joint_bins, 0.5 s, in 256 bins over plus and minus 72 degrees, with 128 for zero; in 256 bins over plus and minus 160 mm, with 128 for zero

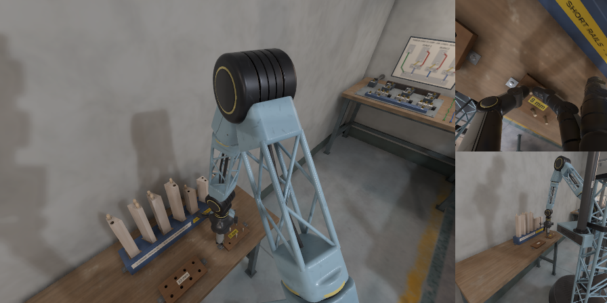R joints -18 36 3 134 -30 8 67, 502 153 41, 6 -2 -100, 95 -30 6, 4, tips 0 -16 175, 30 112 167, 0 12 178, -30 114 166. Torso joints 467. Base. Camera 25 193 909, 76 -10 -64, -13 -99 0

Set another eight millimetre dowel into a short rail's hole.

128 129 128 128 128 127 128 16 128 124 128 128 124 131 128 132 129 128 130 127 128 128 128 128
